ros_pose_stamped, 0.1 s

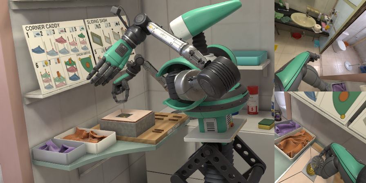R 512 -120 1037, -8 20 -98, 98 18 -4, 25, tips 15 19 125, 15 72 126, 7 45 63, -10 43 56, -22 42 51. L 262 405 1287, 81 -13 -57, 12 -92 38, 96, tips 15 12 123, 21 -106 124, 4 -106 125, -13 -107 122, -28 -104 102. Base. Camera -465 1421 1472, 48 -85 -22, -87 -48 -7
right_pose: {position: {x: 0.5123, y: -0.1196, z: 1.0373}, orientation: {x: -0.638, y: -0.762, z: -0.052, w: 0.093}}
right_gripper: {position: 0.0247}
right_thumb: {thumb_x: 0.0152, thumb_y: 0.0189, thumb_z: 0.1246}
right_index: {index_x: 0.0151, index_y: 0.0724, index_z: 0.1259}
right_middle: {middle_x: 0.0065, middle_y: 0.0448, middle_z: 0.0630}
right_ring: {ring_x: -0.0101, ring_y: 0.0425, ring_z: 0.0557}
right_little: {little_x: -0.0221, little_y: 0.0421, little_z: 0.0507}
left_pose: {position: {x: 0.2624, y: 0.4052, z: 1.2868}, orientation: {x: 0.875, y: 0.141, z: 0.441, w: 0.146}}
left_gripper: {position: 0.0960}
left_thumb: {thumb_x: 0.0150, thumb_y: 0.0120, thumb_z: 0.1231}
left_index: {index_x: 0.0211, index_y: -0.1056, index_z: 0.1242}
left_middle: {middle_x: 0.0040, middle_y: -0.1062, middle_z: 0.1253}
left_ring: {ring_x: -0.0126, ring_y: -0.1069, ring_z: 0.1215}
left_little: {little_x: -0.0282, little_y: -0.1044, little_z: 0.1022}
base: {forward: 0.0000, left: 0.0000, turn_left: 0.000}

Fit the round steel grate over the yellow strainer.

right_pose: {position: {x: 0.5037, y: -0.1211, z: 1.0120}, orientation: {x: -0.634, y: -0.766, z: -0.058, w: 0.089}}
right_gripper: {position: 0.0093}
right_thumb: {thumb_x: 0.0172, thumb_y: 0.0416, thumb_z: 0.1195}
right_index: {index_x: 0.0180, index_y: 0.0489, index_z: 0.1194}
right_middle: {middle_x: 0.0065, middle_y: 0.0449, middle_z: 0.0630}
right_ring: {ring_x: -0.0102, ring_y: 0.0427, ring_z: 0.0556}
right_little: {little_x: -0.0217, little_y: 0.0422, little_z: 0.0505}
left_pose: {position: {x: 0.2625, y: 0.4053, z: 1.2867}, orientation: {x: 0.875, y: 0.141, z: 0.441, w: 0.146}}
base: {forward: -0.0001, left: 0.0001, turn_left: 0.000}
